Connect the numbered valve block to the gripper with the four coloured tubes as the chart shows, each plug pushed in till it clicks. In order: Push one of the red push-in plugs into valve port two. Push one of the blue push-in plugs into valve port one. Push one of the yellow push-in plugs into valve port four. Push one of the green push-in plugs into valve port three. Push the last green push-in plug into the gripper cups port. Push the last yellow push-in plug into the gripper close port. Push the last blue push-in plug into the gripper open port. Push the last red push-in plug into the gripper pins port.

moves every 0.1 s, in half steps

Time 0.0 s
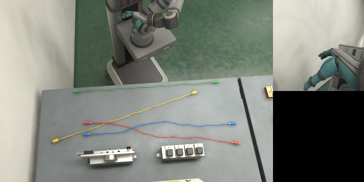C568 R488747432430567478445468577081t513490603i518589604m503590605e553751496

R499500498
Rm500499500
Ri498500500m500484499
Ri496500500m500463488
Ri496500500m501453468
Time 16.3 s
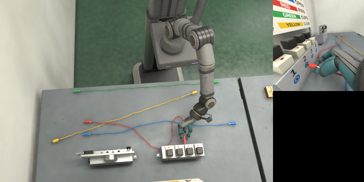C568 R559810311502563422400500497003t513529604i513551605m505538553e569725401

R500500486
R501500487
hold
hold
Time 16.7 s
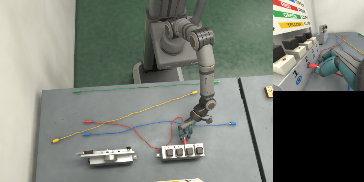C568 R559810310502563422400500497003t512529604i513551605m505538553e569726400

hold
hold
hold
Rt504520492
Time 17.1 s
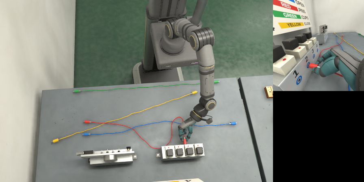C568 R559810310502563422400500497003t512529604i513551605m505538553e569726400

R501498494500502500500t506528487i506473487
R503498493500510500500t506530484i506470484
R503500493500514500500t506531484
R504500492500514500500
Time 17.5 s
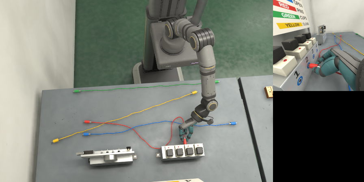C568 R560810309499563422400500501002t512530604i513551605m505538553e569727399

R503500493500510500500
hold
hold
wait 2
R499502491
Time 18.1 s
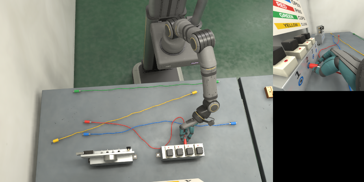C568 R560810309496563422400500505002t512530604i513551605m505538553e570728399

R497502490
R498502487
R498502484
R500500483
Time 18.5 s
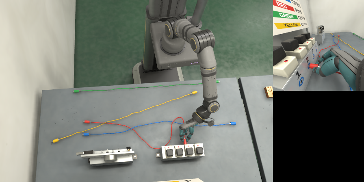C568 R560810309496563422400500505002t511530604i513551605m505538553e570729398

R502500482
R500502480
R502502479t510530484i507469483
hold
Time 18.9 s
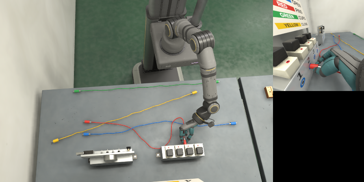C568 R560810307495563422400500506001t510531604i513551605m505538553e570730398

hold
hold
R501500492
R500500497
R500500503500500500500
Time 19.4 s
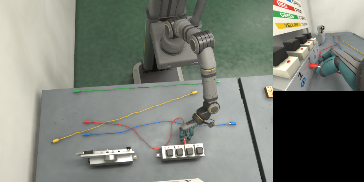C568 R560810307495563422400500506001t511531604i513551605m505538553e570729398

R499500506
hold
hold
hold
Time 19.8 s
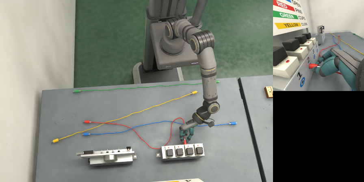C568 R560810308495563422400500506002t512530604i513551605m505538553e570729398

hold
hold
R500498503
hold
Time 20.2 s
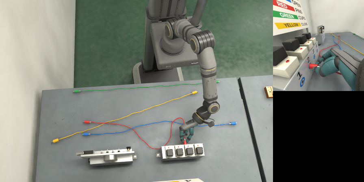C568 R560810308495563422400500506002t513530604i513551605m505538553e570729398

R499500506
hold
hold
hold
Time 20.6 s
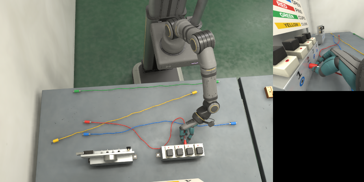C568 R560810308496563422400500505002t514530604i513550605m505538553e570729398

hold
hold
hold
hold
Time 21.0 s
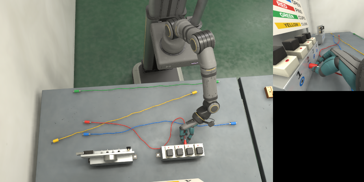C568 R560810308496563422400500505002t514530604i513550605m505538553e570729398

hold
hold
R500500503t505524489i505477489
Rt501509497i501492497
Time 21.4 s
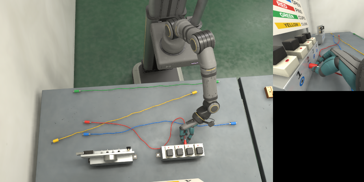C568 R560810308496563422400500505002t514530604i513550605m505538553e570729398

Rt500499500i500501500
Rt500499500i500501500
Rt500498500i500501500
Rt500498500i500501500
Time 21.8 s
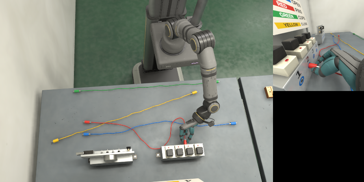C568 R560810309495563422400500506006t514527604i513553605m505538553e570729398

Rt500494500i500505500m500500501
Rt499492500i500508500m500500502
Ri500506500m500499506
Ri500502500m500500505
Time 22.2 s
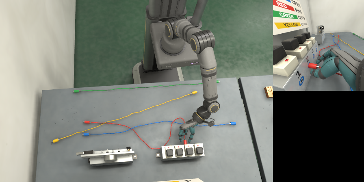C568 R560810309495563422400500506016t513520604i513560606m505537555e570729398

Rm500500505
Rm500500504
R498496504m500500502
R498484521m500500502
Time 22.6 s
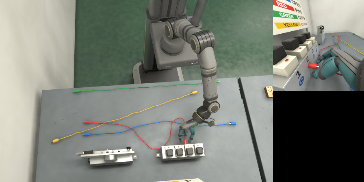C568 R560810309495563422400500506017t513519604i513560606m505537561e570729398

R499470543500496500500
R510462562497482502500
R521464571495462503500
R534476569492446503500
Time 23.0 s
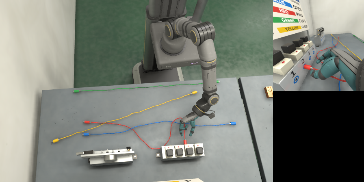C568 R561806315499562422400499500017t513519604i513560606m505537562e569721406

R542488563491436504500
R545496556491432504500
R549500551492430503500
R554502545495430503500
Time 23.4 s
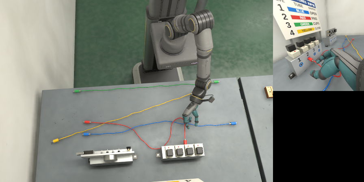C568 R569803326528558423408495462017t513519604i513560606m505537562e566714414

R558502540495428503500
R562502532498428504500
R566502524498428504500
R569502515502428503500
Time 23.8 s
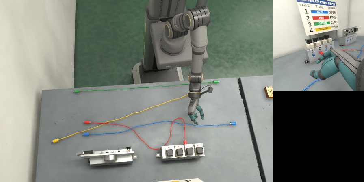C568 R580804333554557439429492430017t513519604i513560606m505537562e562712416

R575502505504426502500
R578504496507426503500
R582504488508428504500
R583506482509428506500
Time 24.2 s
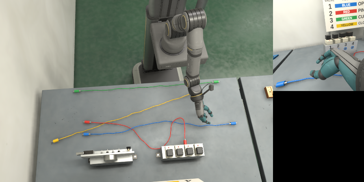C568 R594804334573560467463493407017t513519604i513560606m505537562e558713413

R587506480509428506500
R588512479509430506500
R585520478509434506500e494544440
R570534485506452505500e505548445
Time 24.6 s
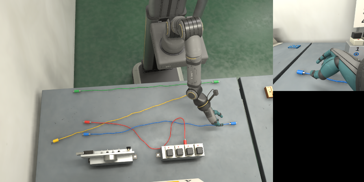C568 R608806333577563500501498400017t513519604i513560606m505537562e556718405

R550546491
R528538497501488502500
R512522499
hold
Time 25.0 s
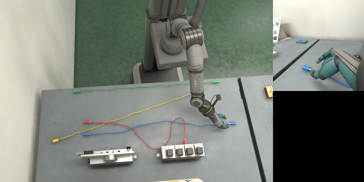C568 R615813332576565510513500401017t513519604i513560606m505537562e557724400

hold
hold
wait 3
R499498496
hold
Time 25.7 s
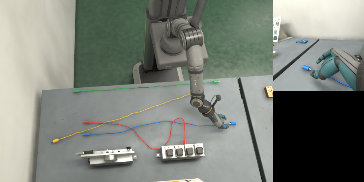C568 R615813332576565510514500401017t513519604i513560606m505537562e557724399

hold
hold
hold
R516508501502502499500
R532518504502504499500
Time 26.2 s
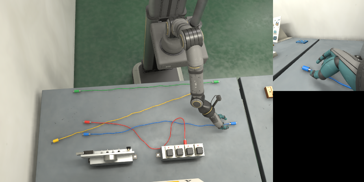C568 R615813332576564510513500401017t513519604i513560606m505537562e557724399

R543526506
R546528506500504500500t500503500i500497500
R538528505500504500500t500505500i500494500
R527524503
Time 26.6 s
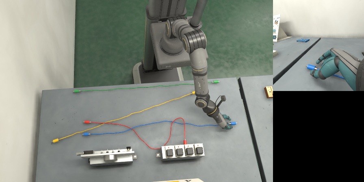C568 R622817333576564509511500401014t513521604i513557606m505537562e561727397

R513518501t499504500i500494500
Rt499504500i500494500
Ri500494500
Rt500504500i501494500
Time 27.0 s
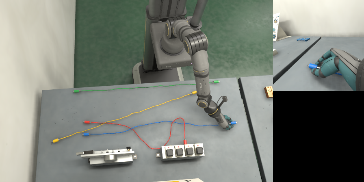C568 R624820333576564508511500401006t513525605i513551606m505537562e563729396

Rt500503499i501495498
R500498500t501511496i502488495m500499499
R500484500t502518493i503483492m500500497
R500466500t501512496i502490496
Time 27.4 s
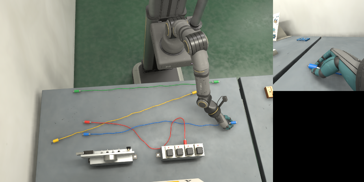C568 R624819333576564508510500401004t513526604i513548605m505537561e563729396

R498446501t500509498i501493498m500500497
R498432501m500500497
R497432500t501508498i501491497
R499442498m500500497
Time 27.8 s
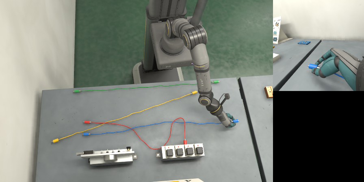C568 R624810333576564508510500401004t512526604i513549606m505537557e560723401

R499462498
hold
R500492500m500500498
hold
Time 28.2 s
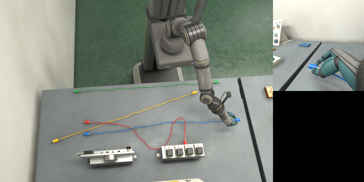C568 R624805333576564508510500401004t513526604i513549605m505537555e559721403

hold
hold
R473498497496516498500
R445496495495532496500
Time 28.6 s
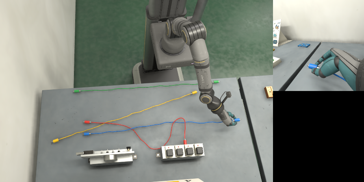C568 R622805332577564505507500400005t513526604i513549605m505537554e559721404

R415494492492550496500
R400494490492560496500
R390494487490568497500t502511496i502490496m500501499
R386496488490570497500t502513496i502488496
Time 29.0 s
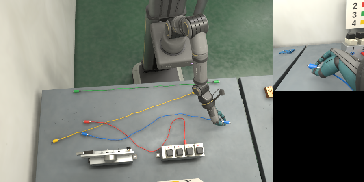C568 R607804330576561477474495403005t513526604i514549605m505538553e561716409

R386496488490570497500t502515495i502486495
R390496487490570497500t502517494i503484493
R402496486494572499500t502518493i503482492
R415498487499572498500t502519493i503481492
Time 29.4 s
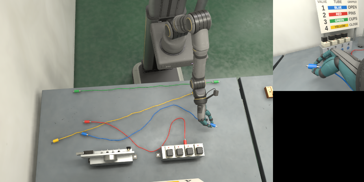C568 R590803327562558447440492421003t512528604i520548605m505538553e564714413

R429500489503572498500t503519493i499482491
R439500490506572498500t506518494i497482491e541504510
R449502490509570499500
R454502491510570497500t508519493
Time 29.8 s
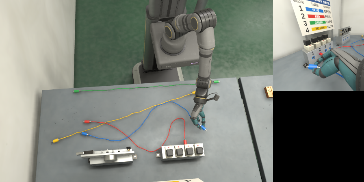C568 R579803324538560429414495450004t511527604i516548605m505538553e569715415

R457504489512570496500
R461506483512570496500
R466516473512562496500
R474526460510552497500
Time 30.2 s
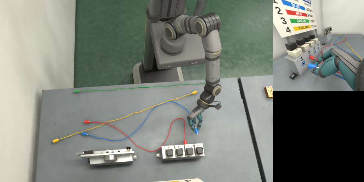C568 R572805321512564424401499484004t515526604i516548605m505538553e574718412

R484534453508534497500t503517494i500485494
R492536451t503515495i500487495
R497526465t502513496i501490496
R499514481500502500500t500509498i501493498
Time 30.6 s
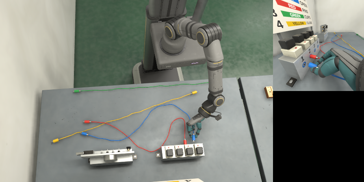C568 R570810314504566425400500495004t516527604i513549605m506538553e576725405

hold
R499500498
Rt500508497i501491497
hold
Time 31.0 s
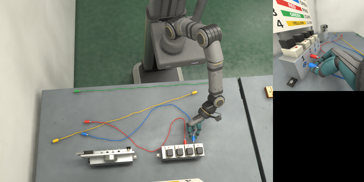C568 R570810313503566425400500495005t516527604i513549606m506538553e577726404

hold
R498498494504490499500
R499498491510482500500
R498498487510482500500
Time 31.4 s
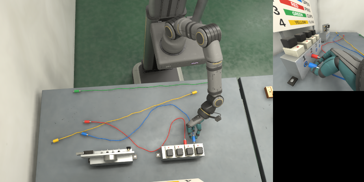C568 R570810313507568427401500490005t516527604i513549606m506538553e576726404

R498498487507488500500t499508498
R500498486
R500500486
R500500490
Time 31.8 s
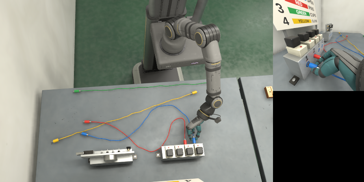C568 R570810311510569429401500487005t514526604i513549606m506538553e575725404

R500500493
Rt500510497i502489496
Rt500512496i502487495
Rt501514495i503485494
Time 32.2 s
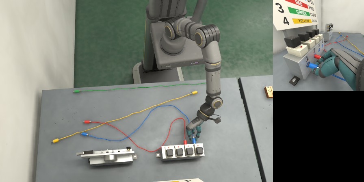C568 R570810310510569429401500487004t514527604i513549605m506538553e575726403

Rt501516494i503484493
R502498496500504500500t502525489i505475487
R502498496500514500500t503529486i506470483
R504500495500524500500t503530485i506470482
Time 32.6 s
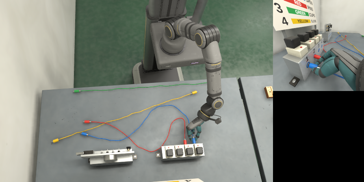C568 R570810310507569428400500490003t513528604i513549605m506538553e575726403

R504500495500530500500
R504502495500528500500
R503500493500520500500
hold
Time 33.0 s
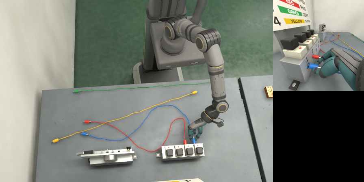C568 R570810310497569428400500505003t510529603i514549605m506538553e576730401

R501500494t507529486i506469482
hold
hold
hold
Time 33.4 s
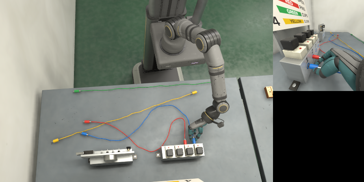C568 R570810310496569428400500506003t510528603i514549605m506538553e576730400

R500500493
R502502489t509529485
R502502486
R501502484
R503500483
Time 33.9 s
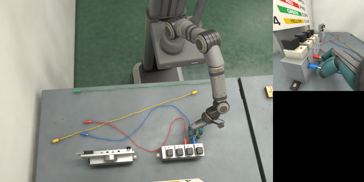C568 R571810309496570428400500506002t511529603i513549605m506538553e577731400

R502500482
R502500479
R501500477
hold
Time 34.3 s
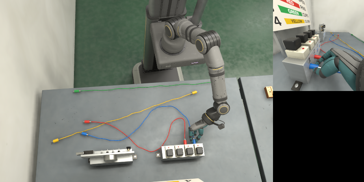C568 R571810308496570428400500506002t510529603i513549605m506538553e576732399

hold
Rt510528486i507470482
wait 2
R501500492
R500500497
R498500501500500500500
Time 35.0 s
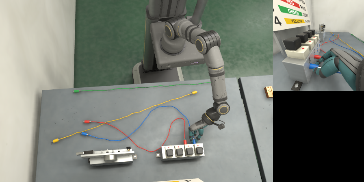C568 R571810308496570428400500506002t511529603i513549605m506538553e576732399

R499498506t511528486i507470483
hold
hold
hold
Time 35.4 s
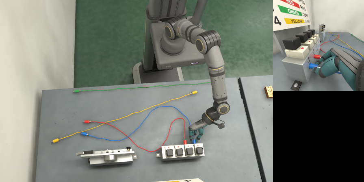C568 R571810309496570428400500506003t513528603i513549605m506538553e576731399

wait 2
R499498498t506522491i505476489
Rt502508498i501491497
Rt500499500i500501500
Ri500501500
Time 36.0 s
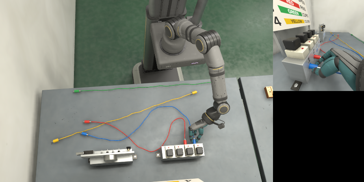C568 R571810309496570428400500506005t512527604i513550606m506538553e576731400

R500500500t501499500i500501500
Rt501498500i500502500
Rt501495500i500506499m500500501
Rt500492500i499509499m500501503
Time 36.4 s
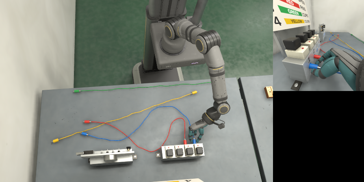C568 R571810309496570428400500506011t513523604i513555605m506538553e576731399

Rt500495501i500507500m500499504
Ri500503500m500498507
R497498502
R497486517m500500504
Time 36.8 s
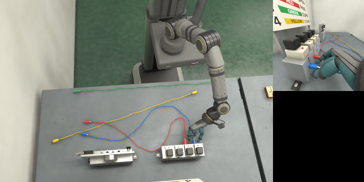C568 R571810309496570428400500506017t513519605i513560605m506536560e576731400

R496474535m500500503
R495460555
R494454568
R493458566
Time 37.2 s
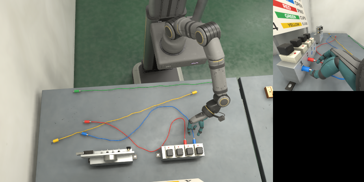C568 R570804317496569428400500506017t513519605i513560605m506536562e575724405

R495466558
R497480537
R498490518
hold
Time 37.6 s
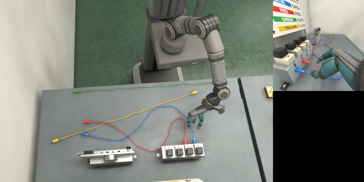C568 R570801323496570428400500506017t513519605i513560605m506536562e573719411

R498498501
hold
hold
B500497499
B498487497
